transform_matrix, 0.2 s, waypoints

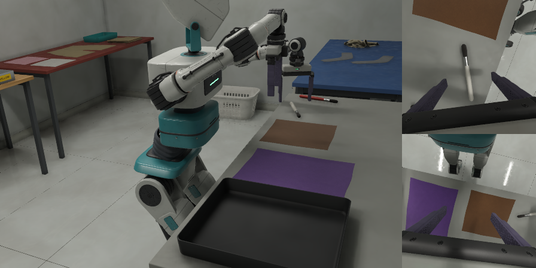R 365 74 229, 0 0 -100, 0 100 0, 128. L 389 478 62, 0 0 -100, -94 -34 0, 128. Base. Camera 638 -1414 661, -34 86 -38, 94 35 -4
right matrix: -1.000 0.000 0.000 0.365 0.000 1.000 0.001 0.074 0.000 0.001 -1.000 0.229; gripper: 0.128
left matrix: 0.342 -0.940 -0.003 0.389 -0.940 -0.342 -0.004 0.478 0.003 0.004 -1.000 0.062; gripper: 0.128
base: 0.000 0.000 0.000

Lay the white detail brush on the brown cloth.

left matrix: 0.340 -0.941 0.000 0.390 -0.941 -0.339 -0.003 0.478 0.003 0.001 -1.000 0.061
